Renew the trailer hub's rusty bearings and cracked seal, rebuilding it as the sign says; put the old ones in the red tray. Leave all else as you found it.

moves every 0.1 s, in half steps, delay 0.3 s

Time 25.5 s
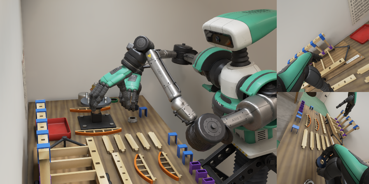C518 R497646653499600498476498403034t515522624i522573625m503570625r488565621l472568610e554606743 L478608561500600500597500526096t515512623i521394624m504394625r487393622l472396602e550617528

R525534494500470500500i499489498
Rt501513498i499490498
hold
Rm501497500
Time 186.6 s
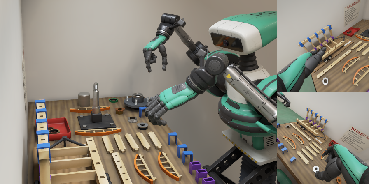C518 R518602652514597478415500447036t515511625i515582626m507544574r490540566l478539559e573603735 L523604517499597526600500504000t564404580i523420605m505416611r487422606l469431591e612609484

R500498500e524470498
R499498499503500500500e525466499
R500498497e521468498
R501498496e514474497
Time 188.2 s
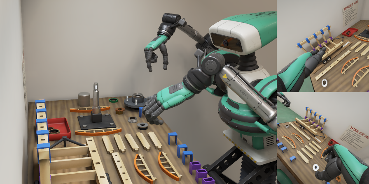C518 R520602656513597478414500450036t515511625i515582626m507544574r490540566l478539559e584594736 L520604521500596527600500501000t564404580i523420605m505416611r487422606l469431591e610609485

B476471430
B478474436
B482479448
B488485464
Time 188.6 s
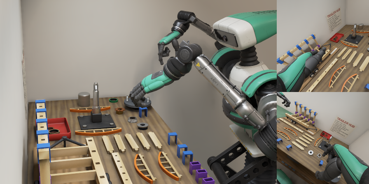C518 R535602688509596475406500466036t515511625i515582626m507544574r490540566l478539559e610594752 L511604555504597525599500483000t564404580i523420605m505416611r487422606l469431591e594609500

B494493482
R496498493503500500500 B499494487
B501490478
B501480459
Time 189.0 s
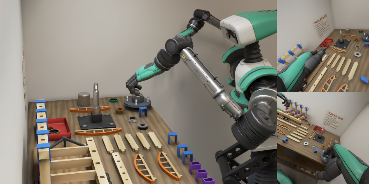C518 R550602707505596474402500479036t515511625i515582626m507544574r490540566l478539559e636594762 L509603578507597524595500470000t564404580i523420605m505416611r487422606l469431591e581609515

B500472444
R505502515 B500466433
B500464429
B500465430
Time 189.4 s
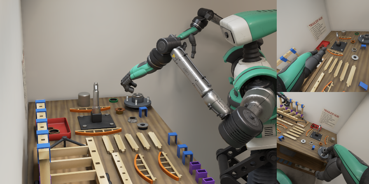C518 R555602716504597475401500486036t515511625i515582626m507544574r490540566l478539559e644594766 L504604591510596525593500463000t564404580i523420605m505416611r487422606l469431591e574609522

B500469437
B500475448
B500483464
B500491482
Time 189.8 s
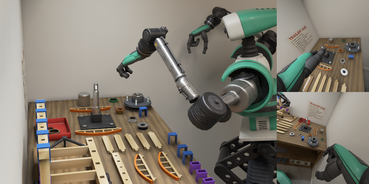C518 R573602745498597474400500506036t515511625i515582626m507544574r490540566l478539559e669594774 L499604631514597522584500446000t564404580i523420605m505416611r487422606l469431591e554609549

hold
hold
hold
hold
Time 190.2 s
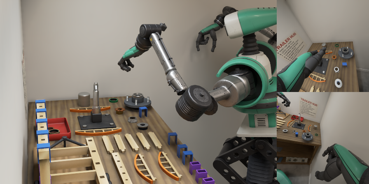C518 R584602756496597474401500515036t515511625i515582626m507544574r490540566l478539559e685594777 L500604649516597520579500438000t564404580i523420605m505416611r487422606l469431591e545609565

hold
hold
hold
hold
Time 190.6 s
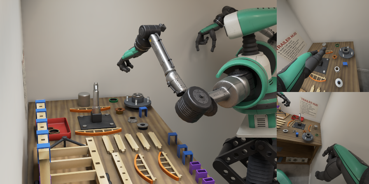C518 R583602754496597475401500514036t515511625i515582626m507544574r490540566l478539559e684594777 L499604648516597521579500439000t564404580i523420605m505416611r487422606l469431591e546609565

Lt502502501i500499502m500501500
Lt511519512i499495510m500509497r500504499l500501500
Lt508550531i496486518m500521491r501517493l501508497
Lt482578542i494478516m501534475r502532478l505520489
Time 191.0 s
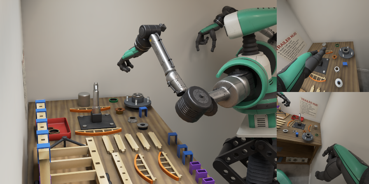C518 R583602754496597475401500514036t515511625i515582626m507544574r490540566l478539559e684594777 L499604648516597521579500439000t564404580i523420605m505416611r487422606l469431591e546609565

Lt447587531i493483508m502531469r503531468l508526477
Lt445562514i496492501m502518475r502519472l507521474
Lt463531501i498498500m501506488
Lt486513497m500502495r500501494
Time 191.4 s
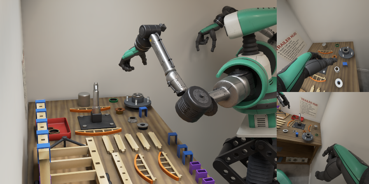C518 R583602755496597475401500514036t515511625i515582626m507544574r490540566l478539559e684594777 L499604648516597521579500439027t565464617i518398624m505445594r488447592l472445584e546609565

Lt495505499r500501495l502500496
L496506510t498494500i500504501l501500498
L487518534501500499500t498489501i500510501
L477534561503502497500t499487501i500512501
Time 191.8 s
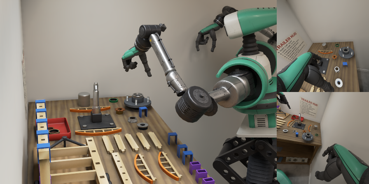C518 R583602755496597475401500514036t515511625i515582626m507544574r490540566l478539559e684594777 L499604648516597521579500439070t517511624i515395624m506456575r490458569l478461562e546609565

L470546584t500489496i500509499
L466552594503502497500t500488489i500510491
L466554597t500491489i500510489
L466554597504500498500t500487499i500512500m500500498r500500499l500500499
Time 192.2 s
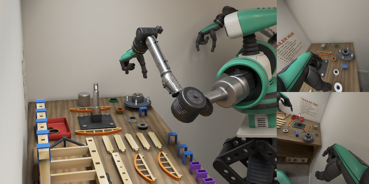C518 R583602754496597475401500514036t515511625i515582626m507544574r490540566l478539559e684594777 L496608656517596521578500438052t515499624i515408626m506457575r490459566l479461560e542611569

L466554597t500500498i500499498m500500499r500501500l501500500
L463554597503502500500t500497496i500502498
L463554597503502500500t501483490i502518493m500500498r500500498l500499498
L463554597504502498500t503468487i505534488m500500497r500500497l500500497
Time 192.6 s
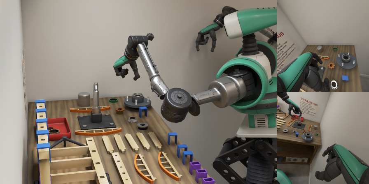C518 R583602755496597475401500514036t515511625i515582626m507544574r490540566l478539559e684594777 L490618673519596522578499437034t515487616i515419618m506457574r490459566l479461560e533616582

L464554599504500498500t500505499i500496497m500500501r500500501l500500501
L466554597504500498500t500516499i498484495r500500502l500500502e485510580
L466554597t498523504i496477501
L464556596503500500500
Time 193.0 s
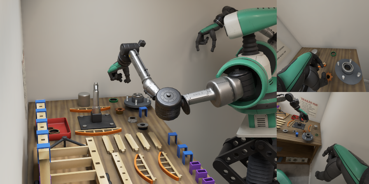C518 R583602755496597475401500514036t515511625i515582626m507544574r490540566l478539559e684594777 L482630695521595524577499436000t517464607i519443611m506457571r490460564l479461557e528620598

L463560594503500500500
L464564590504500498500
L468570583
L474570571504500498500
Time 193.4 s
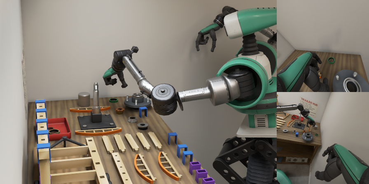C518 R583602755496597475401500514036t515511625i515582626m507544574r490540566l478539559e684594777 L475641715523594525576499435034t515487611i515420612m506457574r490460566l478461560e525622615

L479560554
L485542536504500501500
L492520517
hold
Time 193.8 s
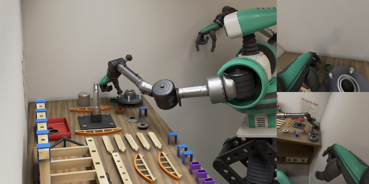C518 R583602755496597475401500514036t515511625i515582626m507544574r490540566l478539559e684594777 L469655730525593527576499435035t515488611i515419612m506457574r490460566l478461560e527623634

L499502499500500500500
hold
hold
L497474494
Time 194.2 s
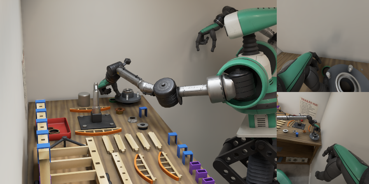C518 R583602755496597475401500514036t515511625i515582626m507544574r490540566l478539559e684594777 L468658734524593528576500434034t515487611i515419612m506457574r490460566l478461560e529624640

L496446490
L501420484
L511416480e487470471
L512422478
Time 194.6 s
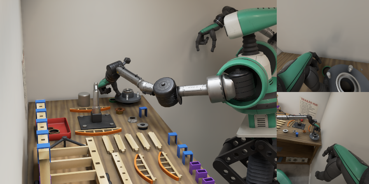C518 R583602755496597475401500514036t515511625i515582626m507544574r490540566l478539559e684594777 L468655733525593528575500434035t515488611i515419612m506457574r490460566l478461560e529623641

L511438483
L507466490
hold
hold
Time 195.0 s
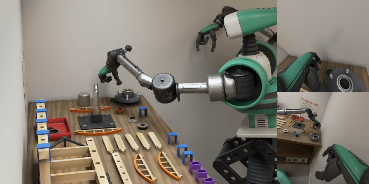C518 R583602754496597475401500514036t515511625i515582626m507544574r490540566l478539559e684594777 L469640730524593528576500435035t515488611i515419612m506457574r490460566l478461560e526617636

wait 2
Li500499500
Lt501502503i500496504m500500504r500500501
Lt502508510i501489511m499498521r500504511l501502505
Lt503516512i503481512m498478542r499489540l501499527
Lt499520509i504483508m498445545r497461553l497475546
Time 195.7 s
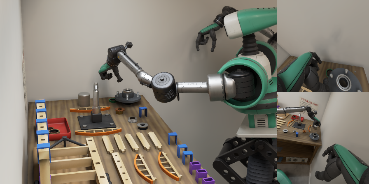C518 R583602755496597475401500514036t515511625i515582626m507544574r490540566l478539559e684594777 L470637729525593528575500434035t515488611i515419612m506457574r490460566l478461560e526616635

Lt500516503i505492503m499446529r498434541l493446540
Lt498508500i504495500m500459509r499450518l492442517
Lt499503499m500482499r500474501l495459496
Lm500492499r500488497l500484494
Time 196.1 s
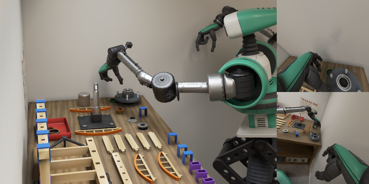C518 R583602755496597475401500514036t515511625i515582626m507544574r490540566l478539559e684594777 L470637729525593528575500434071t517503624i517399625m504436617r489451606l479460588e526616635

L504500501499502501500t500497501i500502500m500502499r500496498l501504502
L518502504495510509500t500491501i500508500m500509500r500504499l501508504
L534504508488518516500t500486501i500511500m500512500r500511500l500504502
L545506507484524520500m500511500r500511500l500501501
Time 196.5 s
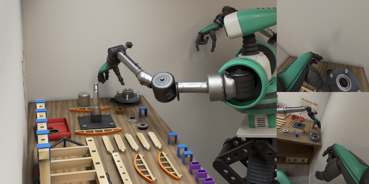C518 R583602755496597475401500514036t515511625i515582626m507544574r490540566l478539559e684594777 L470637729525593528575500434096t515511623i521396625m504395626r488401623l471401605e526616635

L547506509482526522500t500494501i500500501m500502500r500505500
L547508509482526522500t501474499i500512501m500509500r500503500l500501500
L547508509482526522500t500494500i500503500m500502500
L547508509482526522500t501476497i500513499m500507500
